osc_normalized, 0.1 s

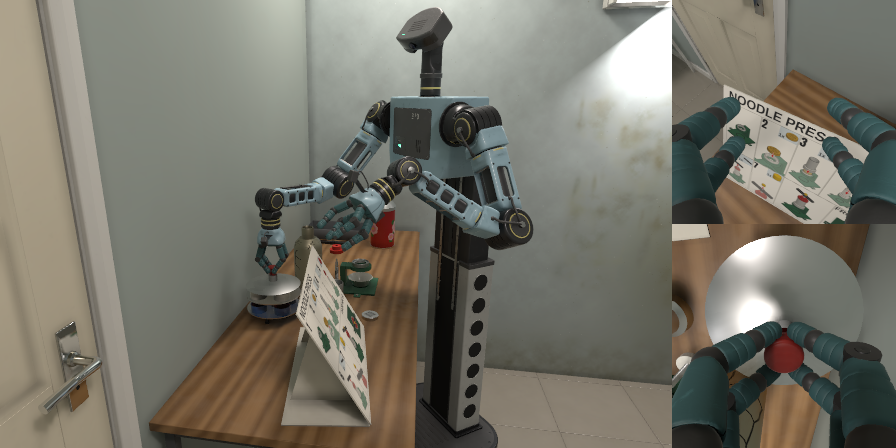R 526 -136 155, 0 0 -100, 86 -51 0, 3, tips 19 -9 130, 19 10 130, -19 11 130, -19 -10 130. L 501 282 379, 82 0 -57, 0 -100 0, 67, tips 19 42 131, 19 -42 131, -19 -42 131, -19 42 131. Base. Camera 901 1163 684, -40 -87 -28, -91 42 -1

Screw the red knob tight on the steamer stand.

[0.000, 0.000, 0.000, 0.000, -0.001, -0.320, 1.00, 0.000, 0.000, 0.000, 0.000, 0.000, 0.000, 0.000, 0.000, 0.000, 0.000, 0.000, 0.000, 0.000, 0.000, 0.000, 0.000, 0.000, 0.000, -0.20, 0.000, 0.000, 0.000, 0.000, 0.000, 0.000, 0.000, 0.000, 0.000, 0.000, 0.000, 0.000, 0.000, 0.000, 0.000]
